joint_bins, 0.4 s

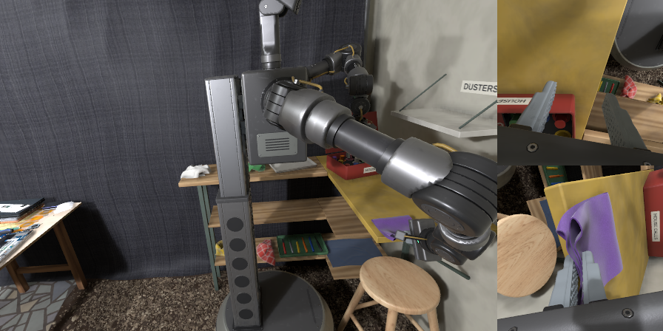R joints 67 53 -118 94 -9 31 -49, 433 -212 8, -2 85 -52, -1 52 85, 8. L joints 108 20 -118 128 -63 1 106, 402 157 161, 0 0 -100, -100 -3 0, 55. Torso joints 747. Base. Camera -5 -902 548, -5 93 -36, 100 2 -8

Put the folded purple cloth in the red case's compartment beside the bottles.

129 130 129 132 128 124 128 16 128 128 128 128 128 128 128 127 128 128 128 128
